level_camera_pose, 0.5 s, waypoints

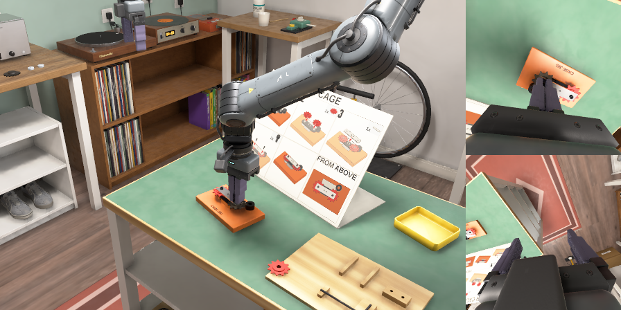R -292 363 1345, 0 100 0, -51 0 86, 94. L 14 636 932, 0 100 0, -80 0 60, 6. Base. Camera 1539, 0 49 87, 100 0 0
R427591586500600500449500586094 L503659483500600500420500560006 B500500500

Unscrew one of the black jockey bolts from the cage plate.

L503659483500600501414501449000
